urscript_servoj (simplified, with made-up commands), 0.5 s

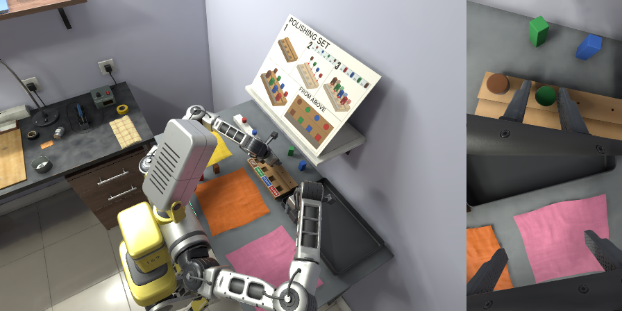R joints 132 48 -109 101 -61 98 -130, 408 -225 968, 0 0 -100, 0 -100 0, 110. L joints 97 35 -95 101 -120 73 -108, 567 124 839, 60 0 -80, 0 -100 1, 38. Torso joints 236. Base. Camera 11 -500 1881, 30 55 -78, 88 -48 -1
right: servoj([2.3053, 0.8404, -1.9080, 1.7618, -1.0627, 1.7069, -2.2665])
right: rq_move(0)
left: servoj([1.6845, 0.6142, -1.6663, 1.7584, -2.0913, 1.2750, -1.8912])
left: rq_move(168)
set_torso([0.236])
set_base([0.000, 0.000, 0.0000])

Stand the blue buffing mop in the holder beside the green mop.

left: servoj([1.7418, 0.6482, -1.6327, 1.8479, -2.0390, 1.3485, -1.8704])
